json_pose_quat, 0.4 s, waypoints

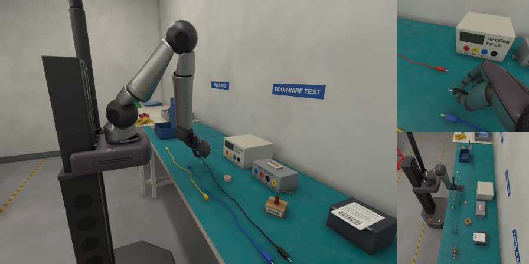R 404 67 66, 1 55 -84, 100 -2 0, 0, tips 15 36 123, 17 57 124, 7 45 63, -10 42 56, -22 42 51. Base. Camera 46 -779 444, 38 89 -27, 92 -39 1
{"arm": {"position": [0.404, 0.067, 0.066], "rotation": [0.201, -0.685, -0.670, -0.204], "gripper": 0.000, "thumb": [0.015, 0.036, 0.123], "index": [0.017, 0.057, 0.124], "middle": [0.007, 0.045, 0.063], "ring": [-0.010, 0.042, 0.056], "little": [-0.022, 0.042, 0.051]}, "base": [0.000, 0.000, 0.000]}

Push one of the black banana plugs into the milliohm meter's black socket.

{"arm": {"position": [0.439, 0.116, 0.100], "rotation": [0.161, -0.796, -0.534, -0.236], "thumb": [0.017, 0.052, 0.118], "index": [0.019, 0.042, 0.118], "little": [-0.021, 0.041, 0.052]}}
